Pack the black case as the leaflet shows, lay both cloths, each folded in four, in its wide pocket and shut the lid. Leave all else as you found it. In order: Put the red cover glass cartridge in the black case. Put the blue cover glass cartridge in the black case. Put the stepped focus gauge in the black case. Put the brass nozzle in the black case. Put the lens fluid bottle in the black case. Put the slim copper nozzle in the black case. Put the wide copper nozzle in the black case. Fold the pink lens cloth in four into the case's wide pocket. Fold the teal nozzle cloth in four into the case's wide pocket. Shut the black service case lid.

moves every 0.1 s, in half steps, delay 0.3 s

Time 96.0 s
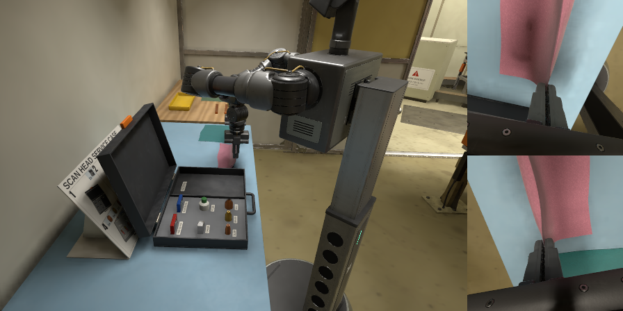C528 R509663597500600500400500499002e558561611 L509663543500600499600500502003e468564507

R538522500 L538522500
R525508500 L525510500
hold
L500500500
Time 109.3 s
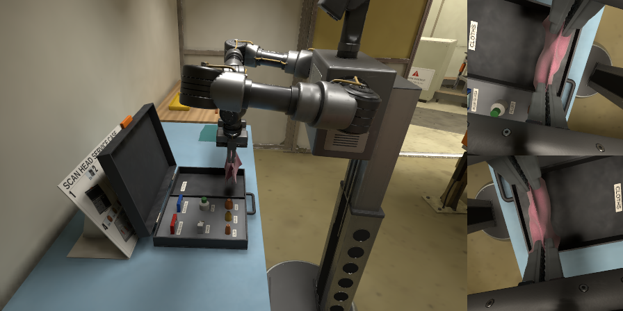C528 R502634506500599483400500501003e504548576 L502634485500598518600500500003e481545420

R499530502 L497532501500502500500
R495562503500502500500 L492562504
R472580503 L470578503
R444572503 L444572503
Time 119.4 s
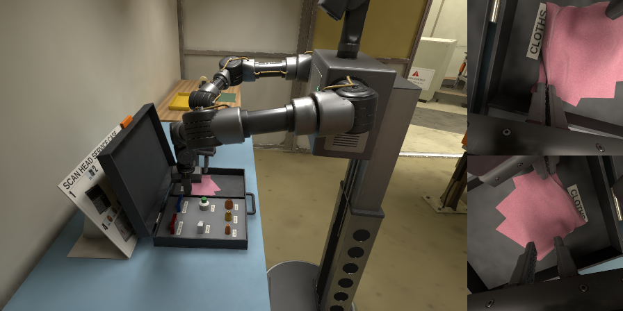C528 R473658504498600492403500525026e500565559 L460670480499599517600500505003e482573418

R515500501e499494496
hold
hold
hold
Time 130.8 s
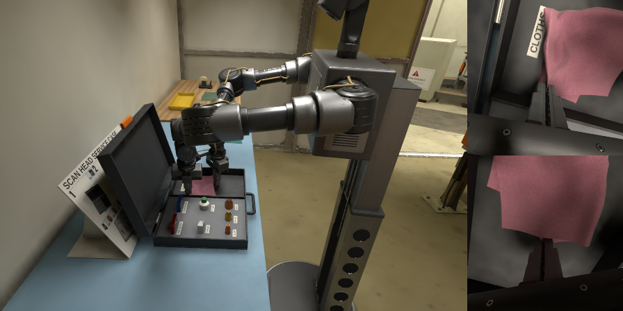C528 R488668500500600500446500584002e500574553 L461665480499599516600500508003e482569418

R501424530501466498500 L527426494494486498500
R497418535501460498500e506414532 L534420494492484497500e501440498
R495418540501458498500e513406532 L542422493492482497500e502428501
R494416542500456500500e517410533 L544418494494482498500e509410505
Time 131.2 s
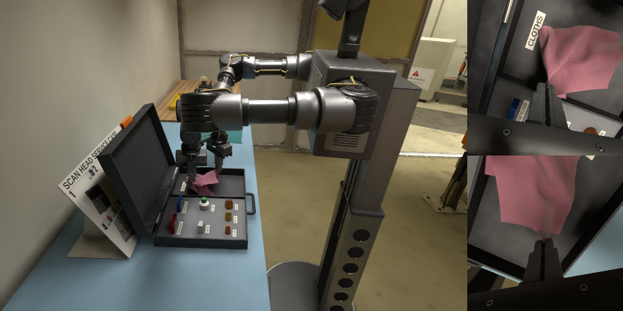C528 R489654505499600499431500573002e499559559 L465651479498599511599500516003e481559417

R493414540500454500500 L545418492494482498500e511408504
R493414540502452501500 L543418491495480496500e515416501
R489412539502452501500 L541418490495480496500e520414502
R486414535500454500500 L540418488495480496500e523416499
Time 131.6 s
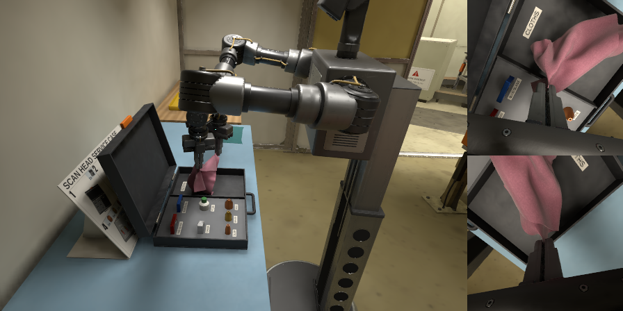C528 R488637513500600500414500550002e502541566 L473635478498600507596501527003e481545417

R484412530501456498500 L536416487495478496500e527418496
R485414527500460500500 L534418486495476496500e531418496
R485424520500464500500 L527428488495480496500e529430495
R488438517500472500500 L523442489497484497500e523450493
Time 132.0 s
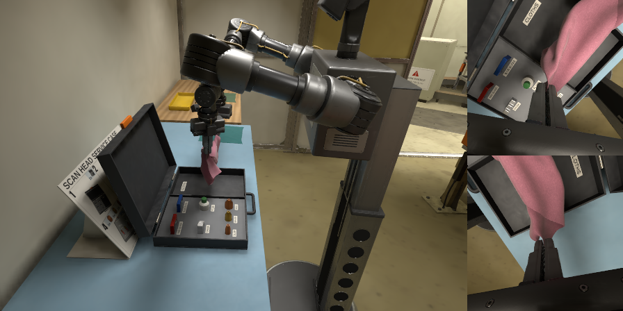C528 R486620520499600500402500519002e507527573 L481618476498600503591500540003e485528416

R492464510500484500500 L511466493
R495488503500494500500
hold
R498502499
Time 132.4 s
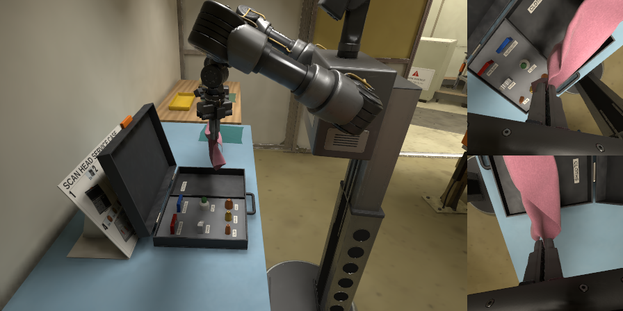C528 R483604525500600500400500494002e513516576 L487603473500600500585500553003e491514415

hold
hold
hold
hold
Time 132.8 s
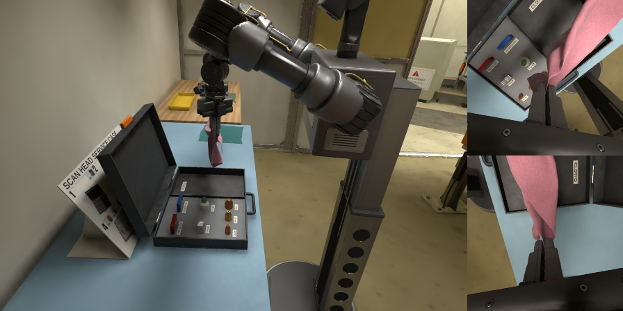C528 R483602525500600500400500491002e513515576 L487602473500600500584500554003e491513414

L500500500
hold
hold
hold
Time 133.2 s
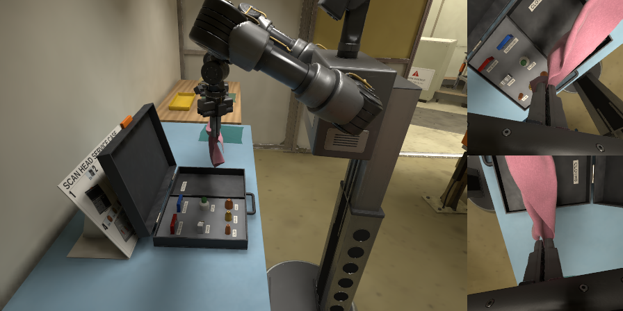C528 R483602526500600500400500491002e513515576 L487602473500600500584500554003e491513414

hold
hold
hold
hold
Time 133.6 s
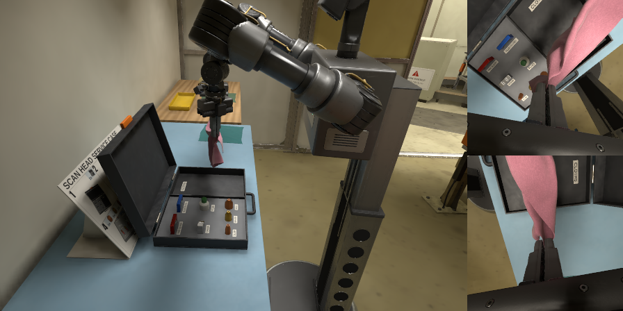C528 R483602525500600500400500491002e513515576 L487602473500600500584500554003e491513414

hold
hold
hold
hold
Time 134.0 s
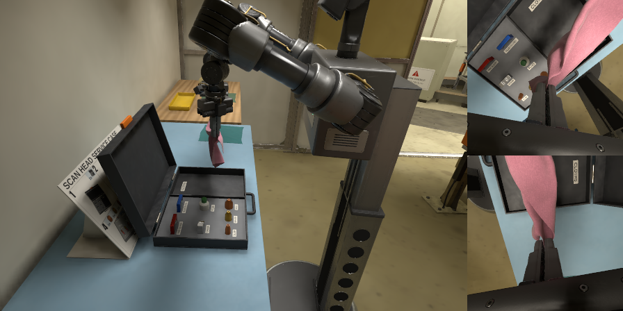C528 R483602525500600500400500491002e513515576 L487602473500600500584500554003e491513414

hold
hold
hold
hold
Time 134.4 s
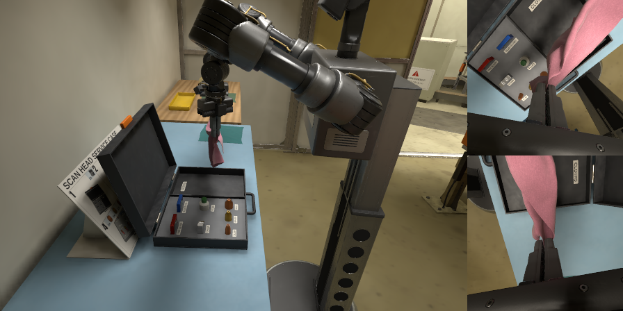C528 R483602525500600500400500491002e513515576 L487602473500600500584500554003e491513414

hold
hold
hold
hold
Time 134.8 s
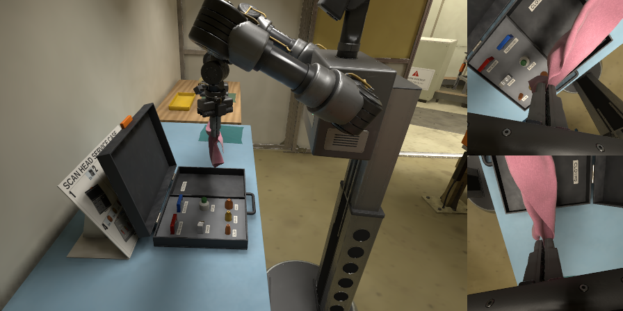C528 R483602525500600500400500491002e513515576 L487602473500600500584500554003e491513414

hold
hold
hold
hold
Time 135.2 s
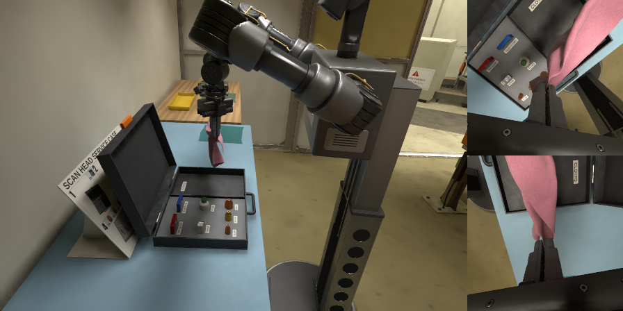C528 R483602525500600500400500491002e513515576 L487602473500600500584500554003e491513414

hold
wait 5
B501500498
B503500489
B506500474
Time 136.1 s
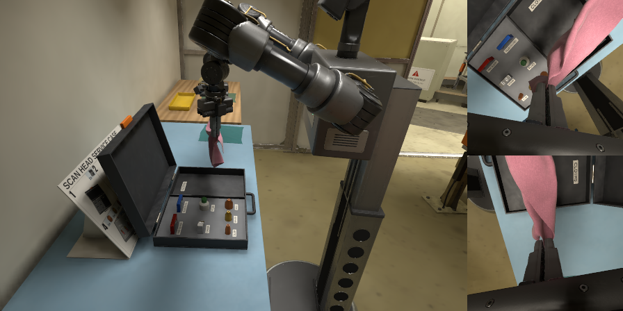C528 R483602525500600500400500491002e513515576 L487602473500600500584500554003e491513414

R499500504 L499500504 B510500458
L499500508 B514499445
R499502508 B517499435
B519499427
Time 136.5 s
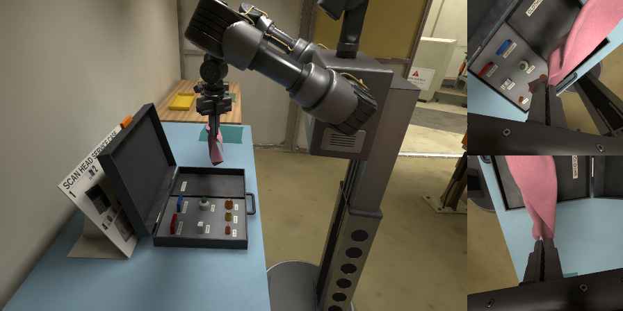C528 R484602530500600500400500496002e515515579 L486602478500600500587500550003e488513418

R501500503 L499500502 B520499423
B519499423
B519499425
B517499433
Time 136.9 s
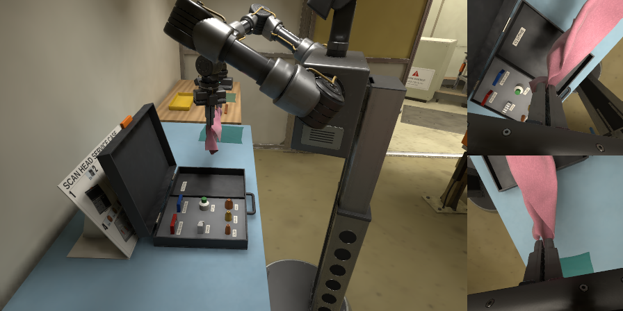C528 R488603554500600500401500514002e528515594 L480602502500600500594500533003e473513441

B515499443
B511499456
B508500471
R500498494 L500498494 B504500487
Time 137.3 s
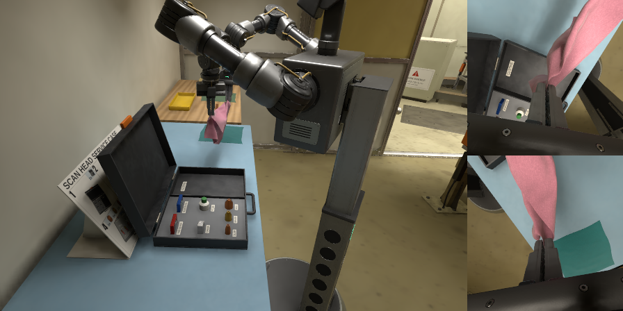C528 R499602578500600500406500534002e546515609 L480602528500600500599500513003e460513470

R499498491 L501498492
hold
hold
R499500502
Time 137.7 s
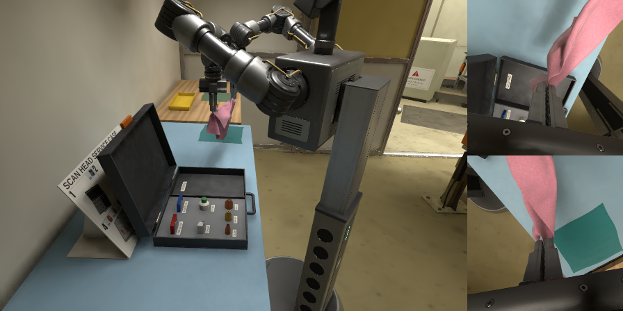C528 R504602586499600499409500541002e555515615 L481602538500600500600500506003e456513484

hold
hold
hold
hold
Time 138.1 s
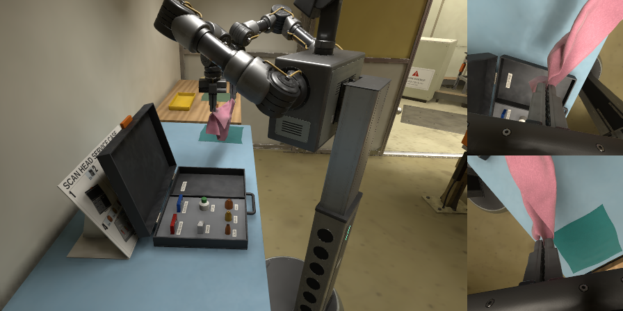C528 R503602585500600500409500541002e555515614 L481602537500600500600500506003e456513484

hold
hold
hold
hold
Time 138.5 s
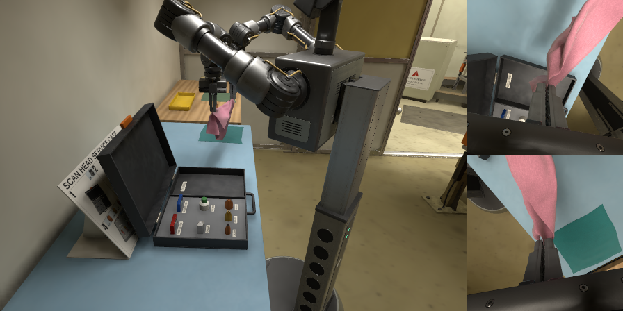C528 R503602585500600500409500541002e554515614 L481602537500600500600500506003e456513484

hold
hold
hold
hold
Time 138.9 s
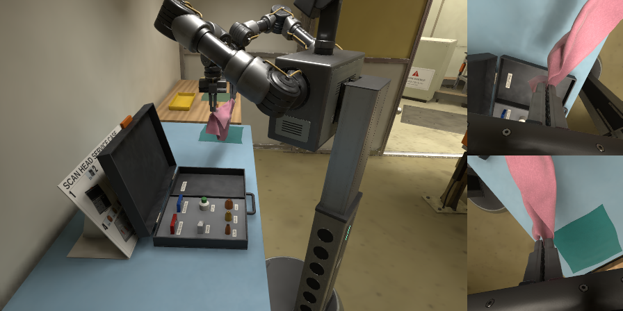C528 R503602585500600500409500541002e554515614 L481602537500600500600500506003e456513484

hold
hold
hold
hold
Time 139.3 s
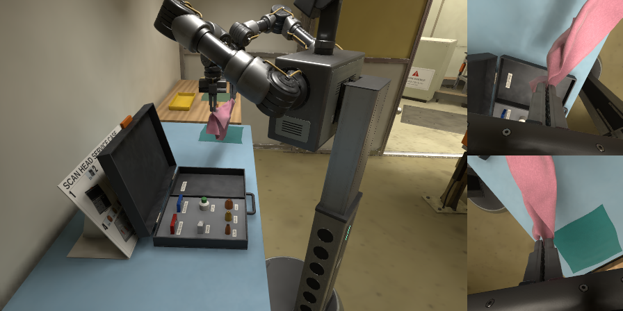C528 R503602585500600500409500541002e554515614 L481602537500600500600500506003e456513484

hold
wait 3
R477506520500502500500 L477506520500502500500
R453514539 L451514539
R437520555500504500500 L434520554500504500500
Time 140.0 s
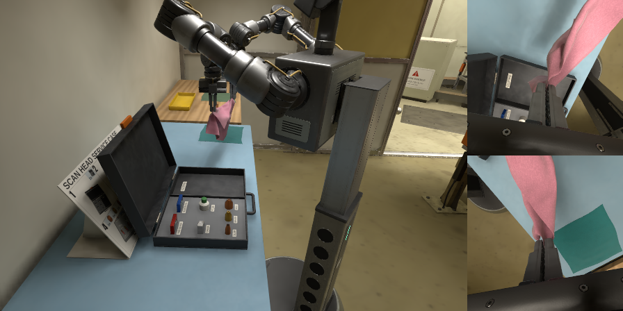C528 R503602585500600500409500541002e554515614 L481602537500600500600500506003e456513484

R432522560500506500500 L425522560
R430520559 L425522560500504500500
R431520555502504501500 L429518556e517518544
R431518555502506501500 L429518556501504503500e522518547
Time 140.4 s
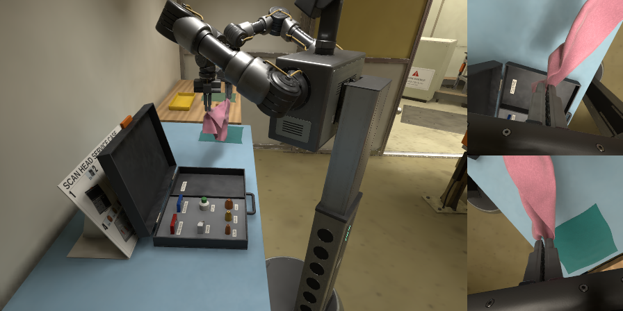C528 R496605591500600499409500542002e551518613 L474604543500600500600500505003e456516487

R433522556502506501500 L429518556501504503500e525526552
R432526558502506501500 L426522558501504503500e529534560
R439536551 L431526555502504501500e532540563
R470552528 L453546539502504501500e520546547
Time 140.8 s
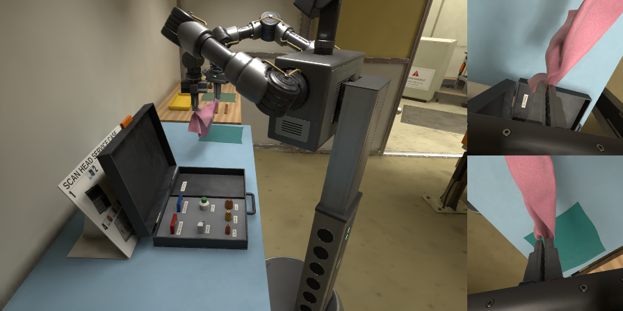C528 R482609603500600499411501545002e542523607 L459608555501600499600499502003e460520496

R511566499 L489566515
R548562476 L529566489
R566550465 L561554470
R572540461e549500563 L574544461
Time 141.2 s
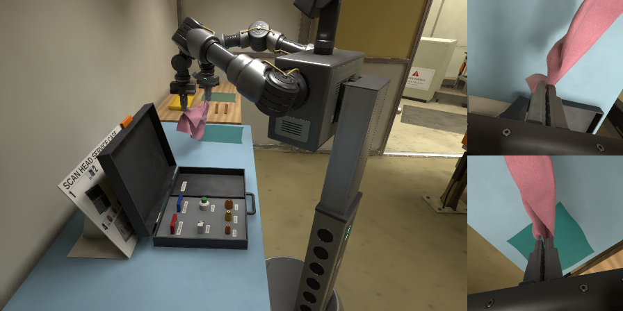C528 R471616612501600500412501547002e531534597 L446614565501600500600499500003e465528507

R573542459 L575544459
R570546460 L572546461
R569550464 L570550462e487520489
R566552467 L569552464e492524497
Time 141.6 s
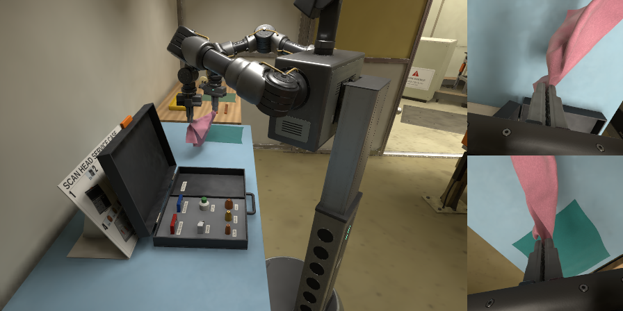C528 R482627607500600501412500547002e540536610 L455626561500600500600500499003e460533503

R561554468 L564554466
R556558470 L559558469
R551560473 L552562471
R549562474 L549564472
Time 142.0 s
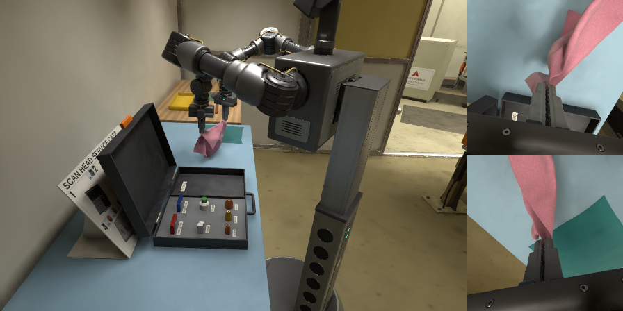C528 R496637599500600500412500547002e547540618 L469636553500600500600500499003e456538500

R549564474e507538511 L549564472
R546562475 L549562474
R544560477 L546564475
R539560479 L541564478
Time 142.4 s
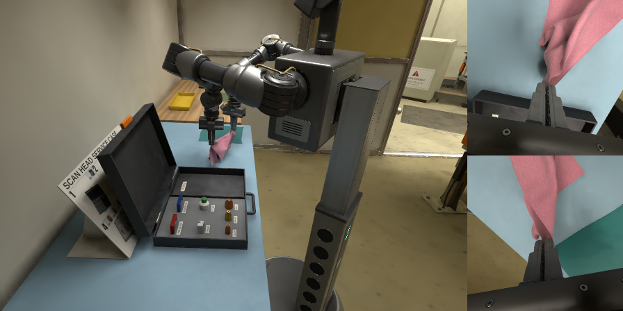C528 R506649593500600500412500547002e550548622 L480649547500600500600500499003e455547501

R533560482 L535560482e512544515
R532556481 L531556483
R533550483 L533552482
R535532482 L536534480
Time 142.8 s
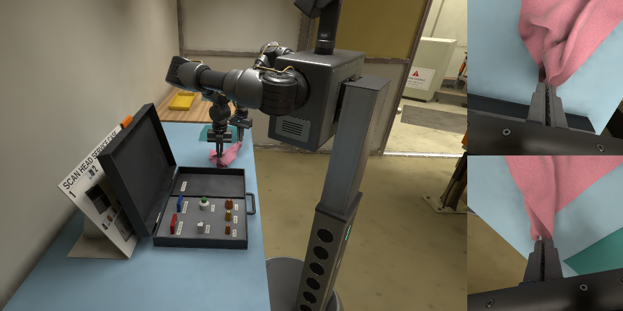C528 R515662589500600500412500547002e550557623 L490662542500600500600500499003e457558504

R536518480 L536518480
R523504487e505502504 L523504487
Re500496500 L511502493
hold
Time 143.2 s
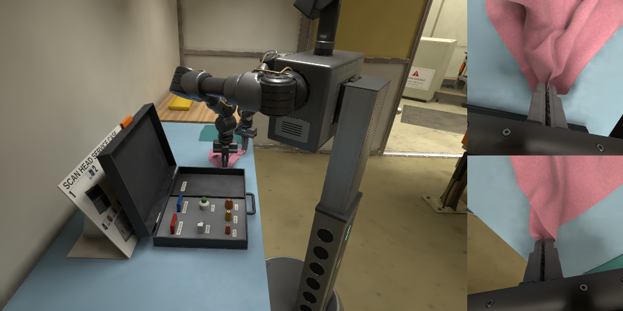C528 R522672585500600500412500547002e552566623 L496672538500600500600500499003e459566506

hold
R500500500
hold
hold
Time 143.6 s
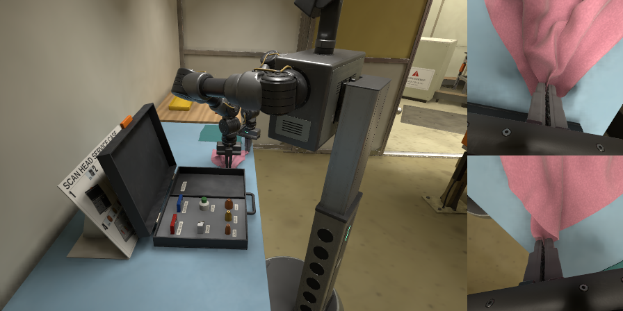C528 R525672583500600500412500547002e552566624 L500673537500600500600500499003e460567506

R500500500500500500534
hold
hold
hold
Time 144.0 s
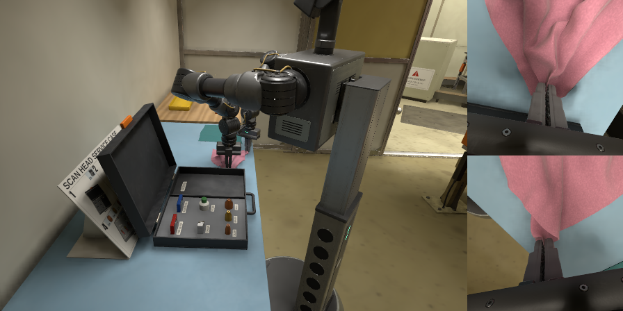C528 R525672583500600500412500547002e552566624 L500672537500600500600500499003e460567506

hold
hold
R500496500
R500474500
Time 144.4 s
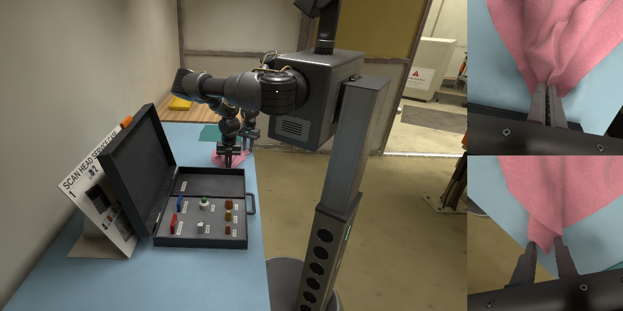C528 R525673583500600500412500547032e552566624 L499673537500600500600500499003e460567506

R496448499500498500500
R482434496500488500500
R465438492500474500500
R442452489500458500500
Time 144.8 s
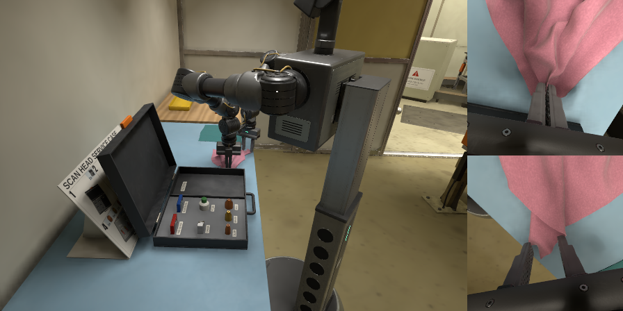C528 R525671583500600500412500547036e552565624 L499673537500600500600500499003e460567506

R430462489500450500500e459460463
R434474489500454500500
R450480492500464500500
R474490496499480502500
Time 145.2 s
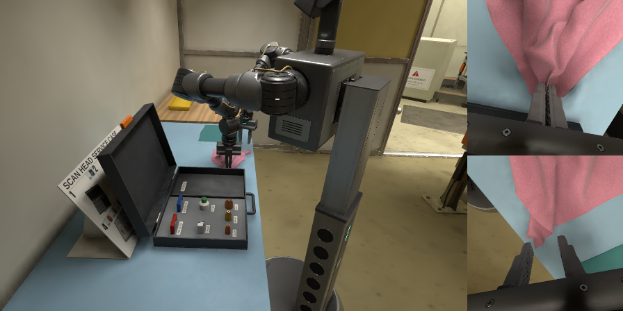C528 R518659582500600500405500532036e549555622 L500672537500600500600500499003e460567506

R492496499
hold
hold
hold
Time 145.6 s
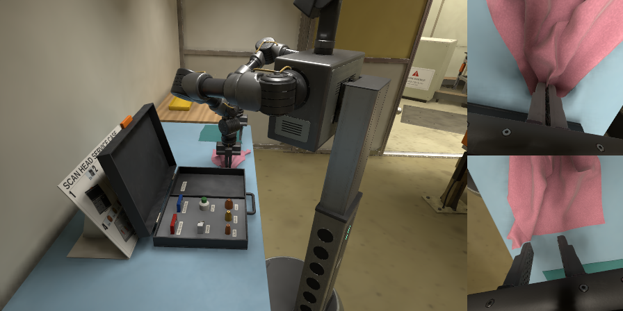C528 R508655581500600500400500507036e543550617 L499672536500600500600500499003e460567506

hold
R497530501501502498497
R494560504501504498500
R494580504
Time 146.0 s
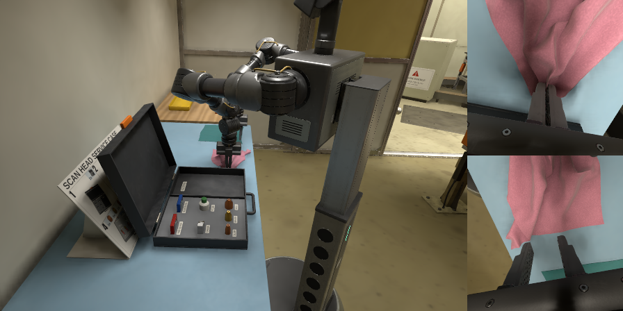C528 R508655581499600500400499507036e543550617 L499672537500600500600500499003e460567506

R496578505500504500500
R499566502e493546489
R500546500
R500522500
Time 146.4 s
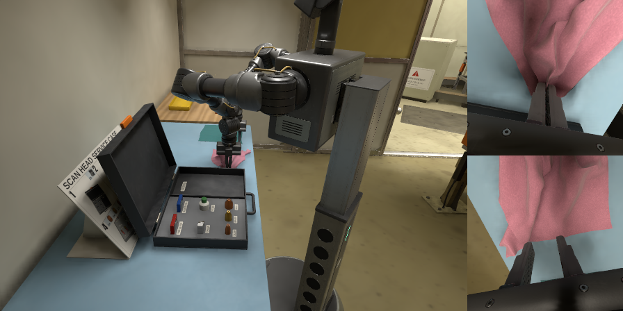C528 R507664581501600500400501509033e542558615 L500672537500600500600500499003e460567506

R500506500
R500504500
hold
hold
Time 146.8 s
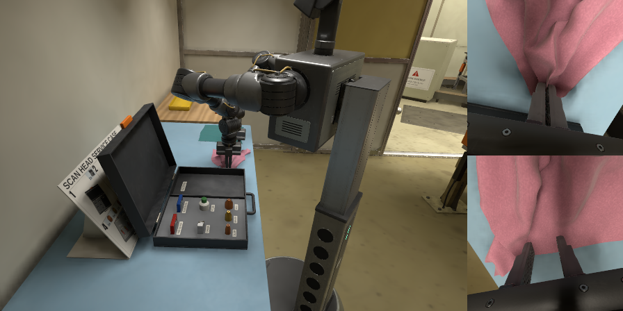C528 R507674581501600500400501510033e541565614 L500672537500600500600500499003e460567506

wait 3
R500504500502500501490
R500504500502500501490
R500504500500500500490
R500504500499500502490
